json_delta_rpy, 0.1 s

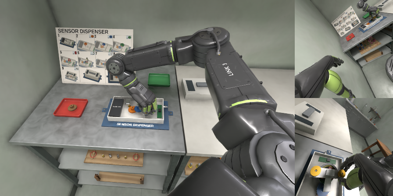R 412 -277 876, 2 1 -100, -89 -45 -2, 21, tips 15 29 125, 24 65 125, 6 65 126, -10 40 66, -21 39 59. L 268 415 1075, 0 0 -100, -85 53 0, 96, tips 15 12 123, 21 -106 124, 4 -106 125, -13 -107 122, -28 -104 102. Base. Head -36 45. Camera 86 -47 1343, 57 -41 -71, -59 -81 0

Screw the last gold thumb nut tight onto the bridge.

{"right": {"position": {"x": 0.1, "y": -0.1, "z": -0.3}, "rotation": {"roll": 0.0, "pitch": 0.0, "yaw": -1.0}, "grip": 0.05, "thumb": {"thumb_x": 0.5, "thumb_y": 3.6, "thumb_z": -0.8}, "index": {"index_x": -0.3, "index_y": -1.5, "index_z": -0.3}, "middle": {"middle_x": 0.0, "middle_y": -2.0, "middle_z": -0.3}, "ring": {"ring_x": 0.0, "ring_y": 0.0, "ring_z": -1.0}, "little": {"little_x": 0.4, "little_y": 0.0, "little_z": -1.5}}}
